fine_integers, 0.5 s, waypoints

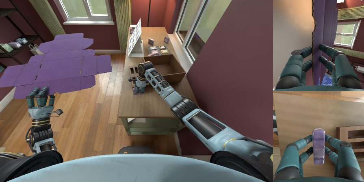R 539 -12 906, -1 17 -99, 99 10 0, 20, tips 19 -18 130, 19 19 131, -19 19 130, -19 -18 131. L 386 461 1118, 86 8 50, 49 10 -87, 0, tips 19 7 130, 19 -6 130, -19 -6 130, -19 7 130. Base. Head 0 54. Camera 126 3 1477, 58 0 -82, 0 -100 0
53943,-1237,90592,-20182,-22340,-1779,2034,1858,-1784,13034,1857,1869,13088,-1857,1894,13042,-1857,-1776,13069,38602,46061,111783,-8167,7897,-12860,0,1855,682,13027,1857,-601,13010,-1857,-570,12997,-1857,701,12994,0,0,0,14,9508

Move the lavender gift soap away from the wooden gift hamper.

53311,-5771,91075,-20742,-21838,-1862,558,1858,-605,12630,1857,-29,12347,-1857,105,12307,-1857,9,12337,38578,45971,111861,-8136,7849,-12874,0,1856,-978,12285,1857,3128,9564,-1857,3220,9503,-1857,-2119,11383,6,7,0,9,9506
